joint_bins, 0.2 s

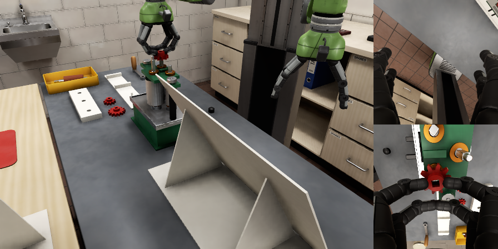R joints -12 -9 80 44 114 155 147, 509 -108 1084, 0 0 -100, 93 -36 0, 18, tips 18 -16 131, 18 17 131, -18 5 129, -18 -6 129. L joints 20 -20 80 56 113 156 -159, 455 337 1059, 0 0 -100, 32 -95 0, 126, tips 18 74 147, 18 -74 147, -18 -74 147, -18 74 147. Torso joints 836. Base. Camera 1094 508 1345, -65 -56 -52, -65 76 -1

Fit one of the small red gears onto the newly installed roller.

128 128 124 132 130 126 130 5 128 128 128 128 128 128 128 128 128 128 128 128 128 128 128 128 128 128 128 255 128 128 128 128 128 128 128 128 128 128 128 128 128 128 128 128
